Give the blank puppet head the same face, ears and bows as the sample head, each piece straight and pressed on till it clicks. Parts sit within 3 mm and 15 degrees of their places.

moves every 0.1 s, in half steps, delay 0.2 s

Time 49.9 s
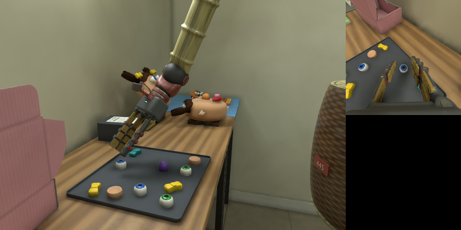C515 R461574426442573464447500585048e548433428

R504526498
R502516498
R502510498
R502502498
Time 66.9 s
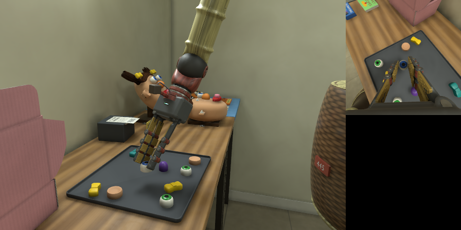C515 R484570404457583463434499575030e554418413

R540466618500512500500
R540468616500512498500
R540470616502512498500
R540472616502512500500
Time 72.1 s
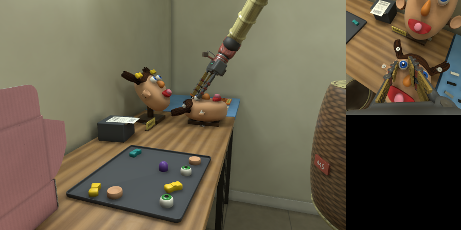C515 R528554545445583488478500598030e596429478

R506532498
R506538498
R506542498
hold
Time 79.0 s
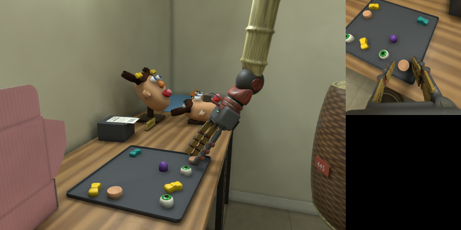C515 R517583433444583493487500599054e576423425

hold
R502496498
hold
hold
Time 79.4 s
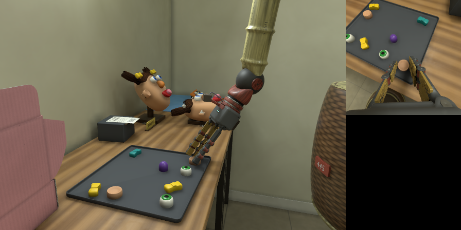C515 R518582433444583493487500599037e576423425

hold
R502484498
R502468502500502500500
R501448516500506500500
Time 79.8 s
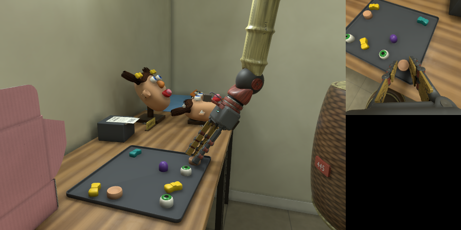C515 R517582433444583493487500599036e576423425

R498436534500512500500
R494432565500520500500
R492436591500528500500
R493442609500534500500
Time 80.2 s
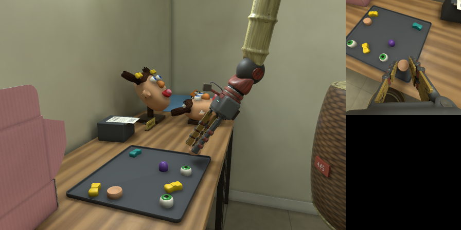C515 R517573437444583495492500600036e579415424

R496448615500536500500
R500454614502536500500
R502456614502538500500
R506458616502540500500
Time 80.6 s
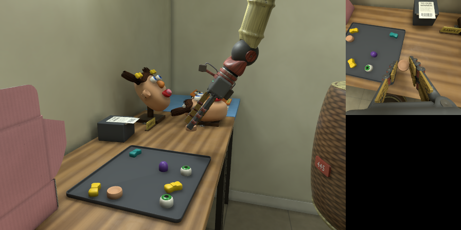C515 R515560462445583509518501598036e585406429

R510458616502540500500
R514462617502540498500
R518464617502540498500
R522468617502540500500
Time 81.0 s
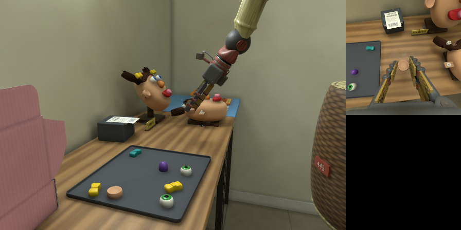C515 R516553484449583523542501591036e587403432

R526470617502540500500
R530470616502540500500
R532474616502540500500
R536478616502540500500
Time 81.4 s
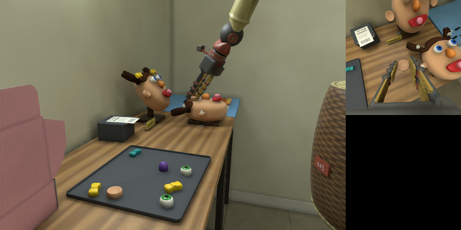C515 R521546513459583538569500573036e588403440

R542482615502540500500
R544486613502540500500
R547490611502540500500
R551498611502540500500
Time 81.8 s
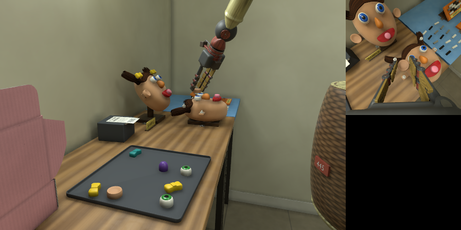C515 R527543535470583547585501553036e588406446

R555508607502540500500
R553522599502536500500
R550534587502532500500
R540548563502524500500
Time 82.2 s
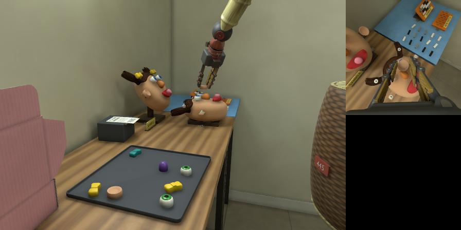C515 R537543559485583553597501526036e588415455

R527552538502516500500
R513544517504508500500
R506530504502504500500
R502514496
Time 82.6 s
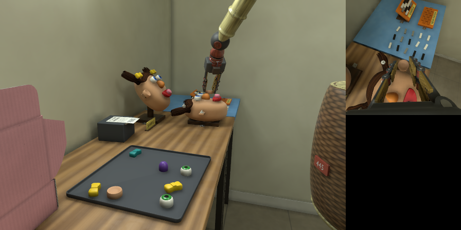C515 R545554574496583555600500507036e588430465

R502502496
hold
hold
hold
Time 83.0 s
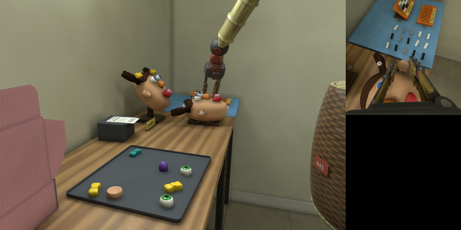C515 R546558575496583556600500506036e587432465

R502498496
hold
hold
hold
hold
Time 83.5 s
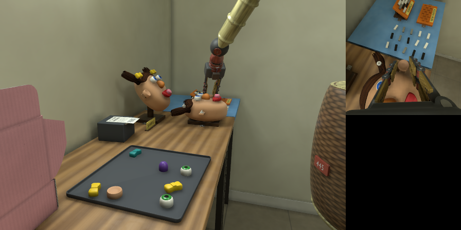C515 R546558575496583556600500506036e587432465

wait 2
R504502496
R504506496
R504510496
R504508496
R504508496
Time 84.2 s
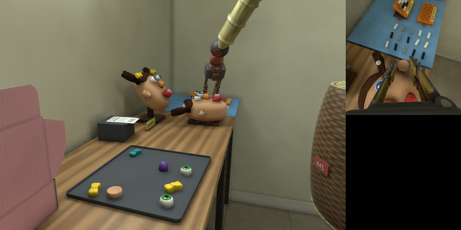C515 R546559574496583556600500506036e587433465

R502506498
R502506498
R502506498
R502506496
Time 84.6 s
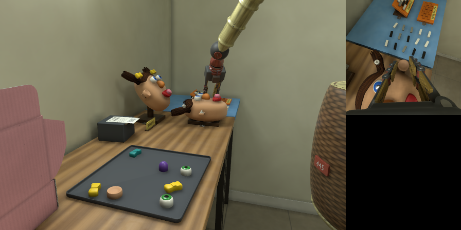C515 R546562574496583556600500506036e587435466

R502506496
hold
hold
R502506496
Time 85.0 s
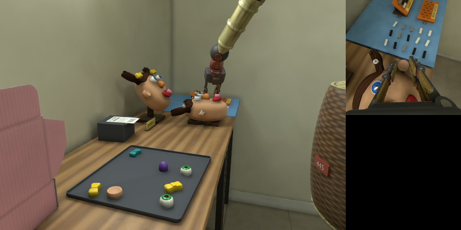C515 R546564574496583556600500506036e587437466

R502516496
R502526494
R502534494
R503542492
R503546492
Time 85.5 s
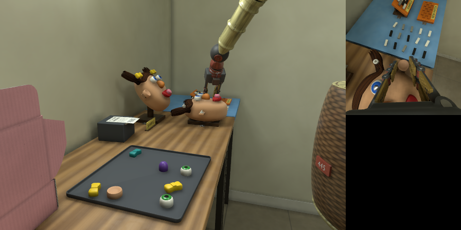C515 R546564574496582557600500506036e587438466

R501546492
R501544492
R502530494
R502516496
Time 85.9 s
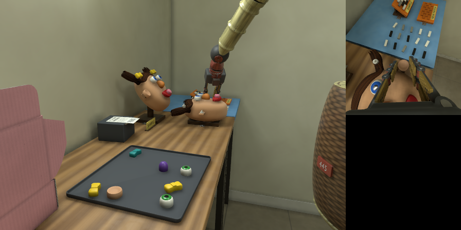C515 R546564574496582558600500506036e586440466

R502504496
R502494498
R502490496500500500500
hold
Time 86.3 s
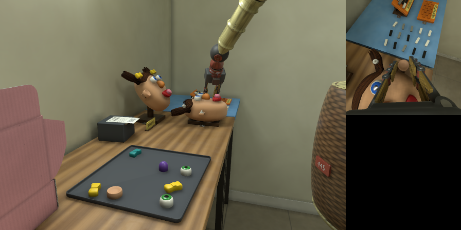C515 R546564574496583556600500506036e587438466

hold
R502494496502500500510
R502496498
hold
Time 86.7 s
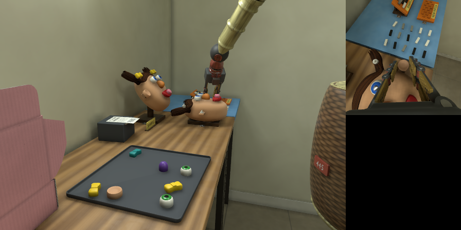C515 R546564574496583556600500506036e587437466

hold
hold
hold
hold
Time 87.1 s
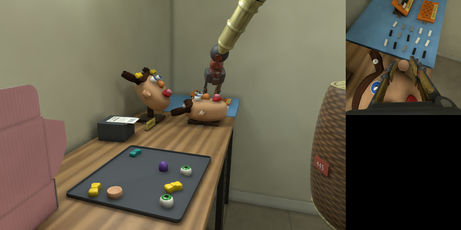C515 R546564574496583556600500506044e587437466

hold
hold
R502496496
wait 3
R502480498
R502460496
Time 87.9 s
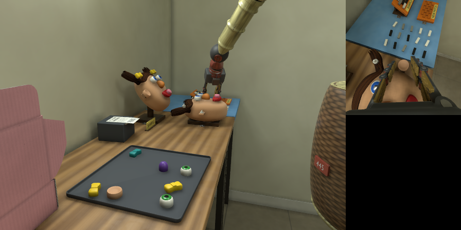C515 R546564574497583556600500506046e587437466

R495434484500498500500
R488424463500496500508
R473424432500494500500
R459438402500490500500
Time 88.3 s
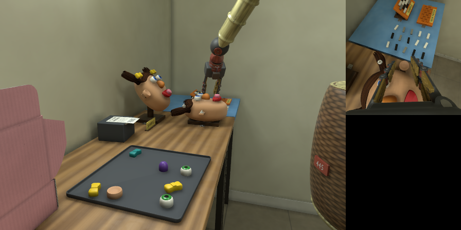C515 R544553571496582557600500508046e588427462

R452458387502488500500
R448474381502488500500
R448486379500488500500
R448490381500486500500
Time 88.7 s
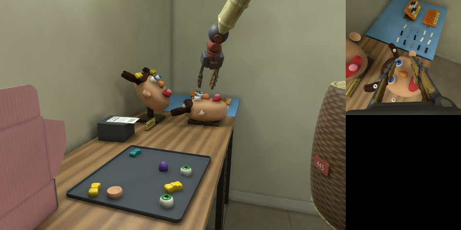C515 R535543549491581558599500516046e587416446

R450496379500486500500
R448500377502486500500
R448504375502486502500
R446506375500486502500
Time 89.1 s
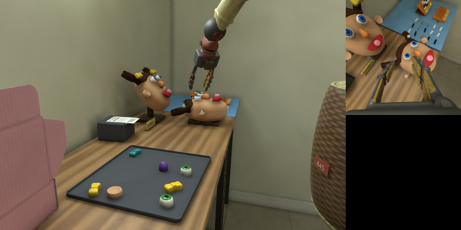C515 R524542524486580558597499525054e587413430

R448508377500488500500
R448510377500488500500
R446514377500486502500
R448514377500486502500
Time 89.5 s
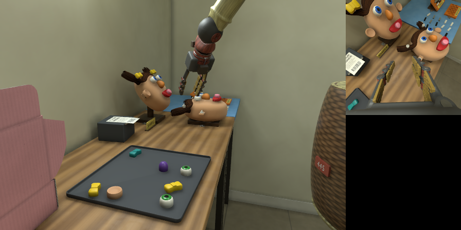C515 R514543501481579558594499533054e587413419

R448516377500486502500
R448516379502486502500
R448518379500486502500e473510458
R448518379500486502500e469510460
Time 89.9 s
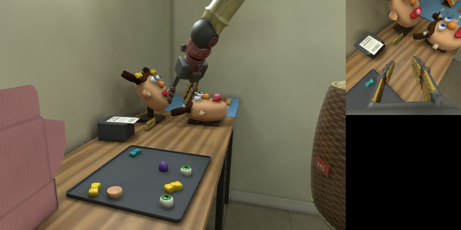C515 R503547475474578557591499542054e586415407

R448520381500486502500e465512460
R450524381500486502500
R448520381500486502500
R450524381500486502500
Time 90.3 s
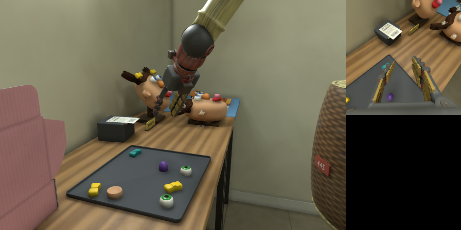C515 R492551449469577555586499550054e580417398

R448526383500486502500
R450528383500486502500
R448530383500486502500e455532451
R450532387500486502500e453534449
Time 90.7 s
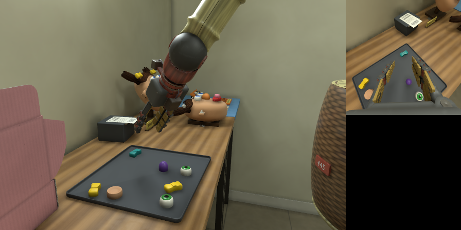C515 R479558420462576552580499559054e572424385

R453532391500486502500
R457534399500488502500
R464530416500490502500
R474530438498492502500
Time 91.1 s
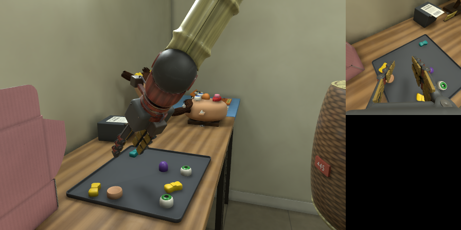C515 R469566397457575550575499566054e563431374

R483524461498494502500
R493518480
R498508494
hold
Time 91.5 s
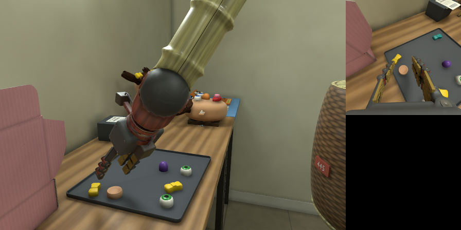C515 R464571387455575549572499569054e560436369

hold
hold
hold
hold
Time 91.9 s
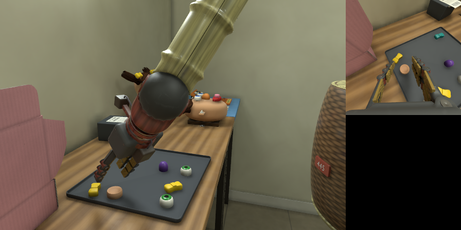C515 R464572386454575548572500569054e559438369

R502496504
R502496506
R502496506
hold
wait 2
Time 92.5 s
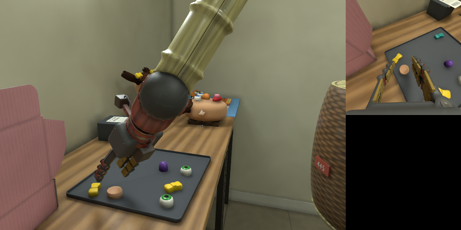C515 R464572387454575548572500569054e559438369

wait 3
R506500502
R508504499
R508510497
R506516500500498500500
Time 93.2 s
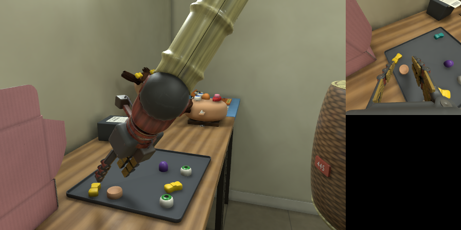C515 R465573387454575548572500569054e560438369

R506524502
R504528502
R504526500
R502522500
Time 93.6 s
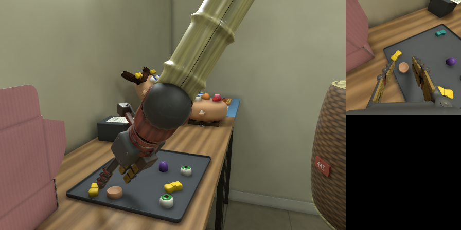C515 R465577386454575548572499570054e559441369

R502514502
R502508502
R502502502
hold
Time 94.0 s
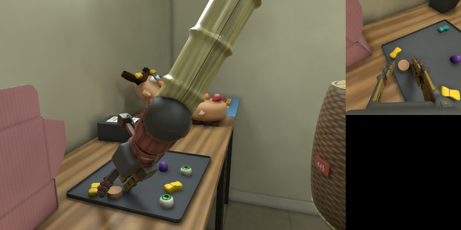C515 R465582386454575548572499570054e558445368

hold
R502498502498500500472
R502496502
hold
R502496502500500502500
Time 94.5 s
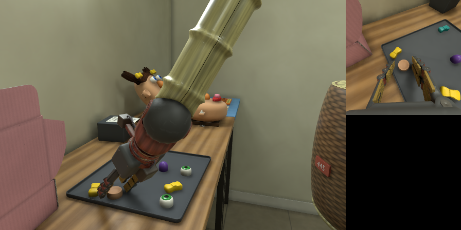C515 R465582386454575548571499570054e557446368

hold
R502496502
hold
hold
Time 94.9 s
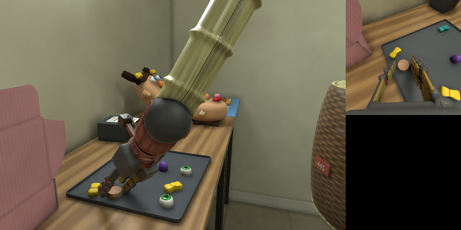C515 R465582386454575548572500570041e558445368

hold
hold
R502482502
R502466506
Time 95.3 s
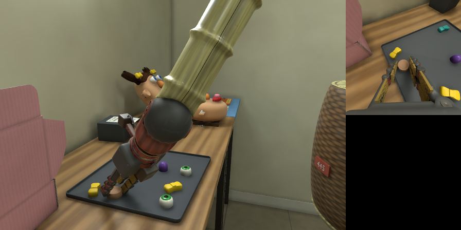C515 R465582386454575548572500570036e558445368

R506452530500504500500
R512448557500510500500
R516452589500514500500
R522458615500518500500
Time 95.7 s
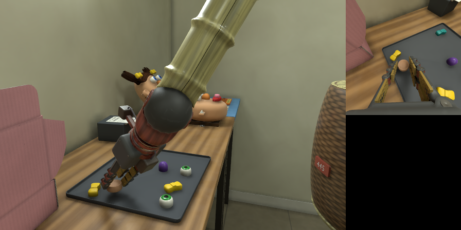C515 R466577388454575548572500569036e559441370

R528464624500520500500
R530468624502522500500e503484552
R534470624502522500500e505490550
R540472624502522500500e509492551
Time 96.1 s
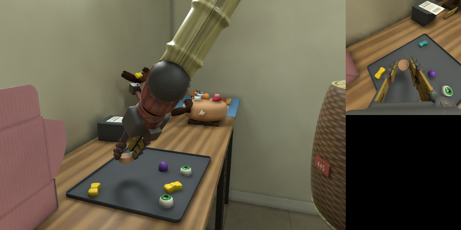C515 R470568410460575552580501560036e562433380

R544474623502522500500
R548476623502522500500
R548476621502522500500
R552478619502522500500
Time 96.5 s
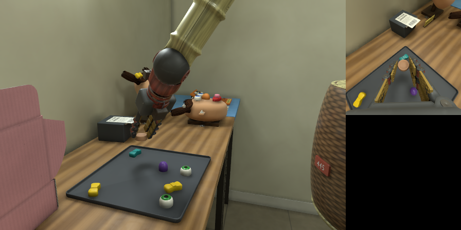C515 R478562440470575559589500545036e566429394

R558482616500522498500
R562480614500520500500
R564480612502520500500
R569484610502522500500
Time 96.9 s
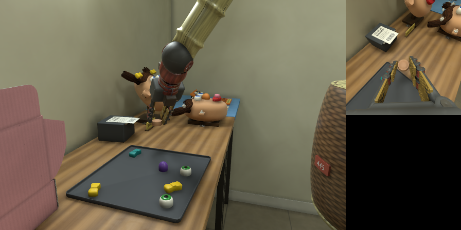C515 R487559462478575562595500533036e568426402

R571486608502522500500
R573486605502522500500
R577488603502522498500
R579490601502522498500
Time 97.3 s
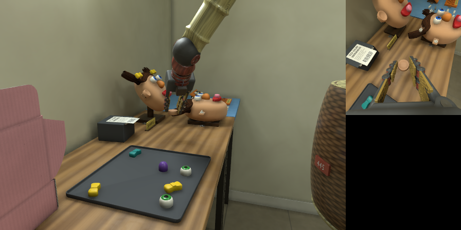C515 R503556490489575565599500516036e573424415

R578494595502520500500
R576496585502518500500
R569502570502516500500
R554504555502512500500
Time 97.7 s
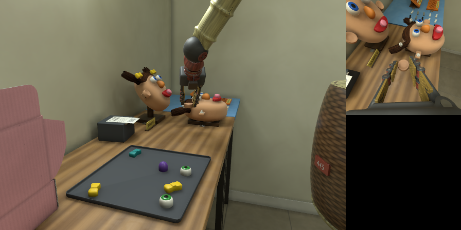C515 R519555512500575566600500501036e577425426

R534510534502508500500
R519512517
R508506503500502500500
hold
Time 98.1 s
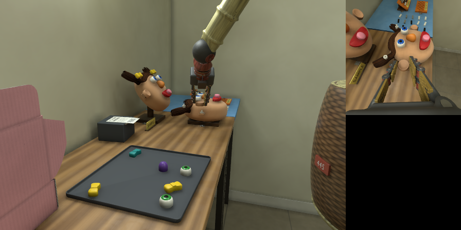C515 R529557522505575566600500493036e579426430

hold
hold
R504498498
hold
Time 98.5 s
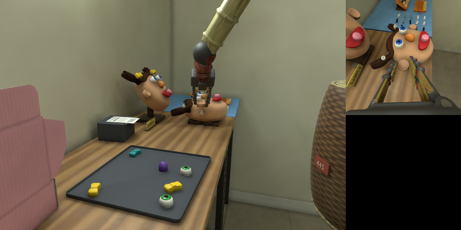C515 R529558523505575566600500492036e579427431

hold
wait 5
R502496494
hold
hold
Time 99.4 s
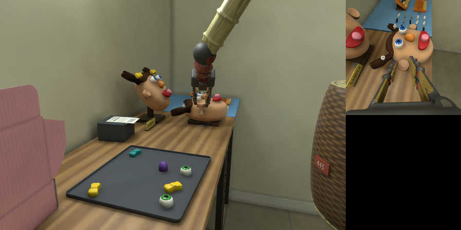C515 R530558523505575566600500492036e579427431

hold
R506500496
R508504493
R508506495
R506506498
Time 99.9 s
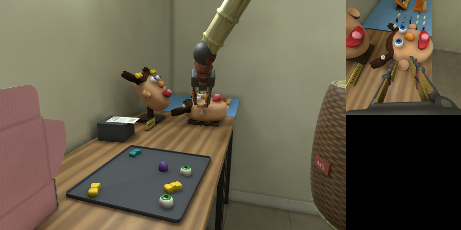C515 R530558522505575566600500492036e579427431

R504508498
R504508498
R502506498
R502504496
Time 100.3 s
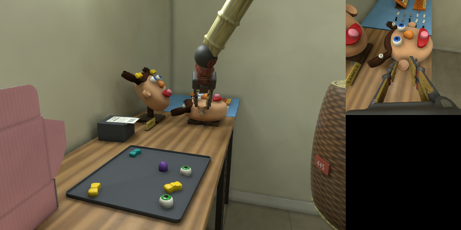C515 R531561522505575566600500492036e578429431

R502504496
R504506496
R504506496
hold
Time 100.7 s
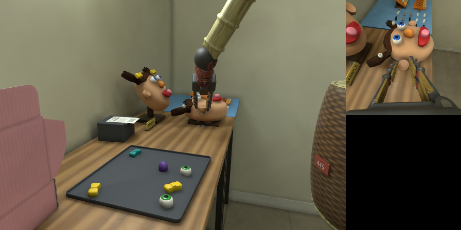C515 R531562522505575566600500492036e578430431

hold
hold
R502504494
R501514492
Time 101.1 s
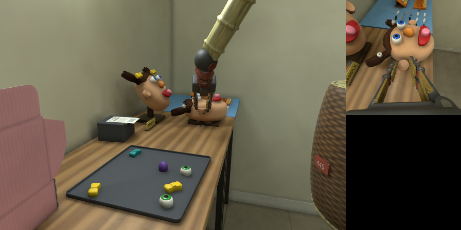C515 R531564522505575566600500492036e578431431

R501522492
R501530490
R501534490
R501538488
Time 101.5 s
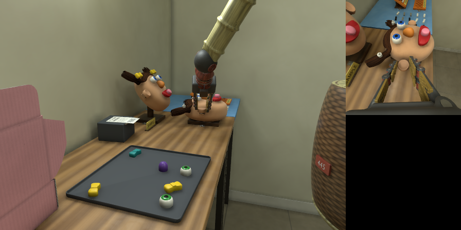C515 R531564522506574568600500492036e577433432

hold
R503536490
R503526492
R504512494e508502499
